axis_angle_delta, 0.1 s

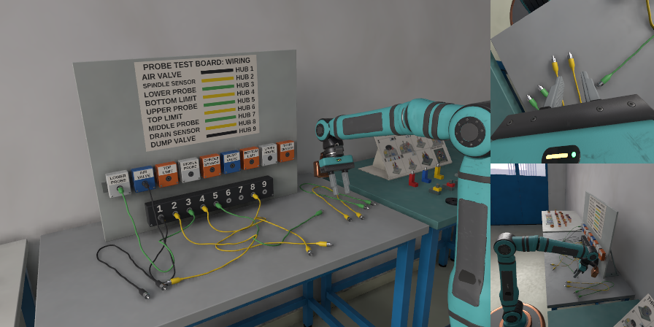R 509 -180 89, -36 28 -89, 62 78 0, 33. Base. Camera 12 948 582, 61 -74 -30, -78 -62 -5

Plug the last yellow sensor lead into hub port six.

position: -1.1 1.0 -1.9; gripper: 3.0
base: 0.0 0.0 0.0
